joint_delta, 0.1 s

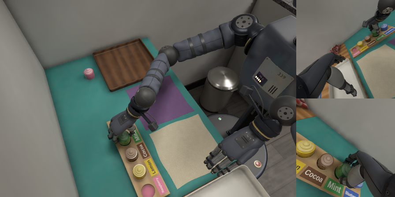R joints 66 23 -58 79 37 -80 46, 684 -126 56, 0 0 -100, 100 -4 0, 42, tips 15 18 124, 22 75 126, 4 75 126, -13 69 122, -28 71 109. L joints 100 47 -74 129 72 -97 78, 456 142 219, 0 0 -100, -100 0 0, 96, tips 15 12 123, 21 -106 124, 4 -106 125, -13 -107 122, -28 -104 102. Torso joints 591. Base. Camera 768 231 837, -27 -50 -82, -88 47 0

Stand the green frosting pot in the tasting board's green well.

R494502499503496504502485t501511498i500493499m500496499l500500500 B500500500
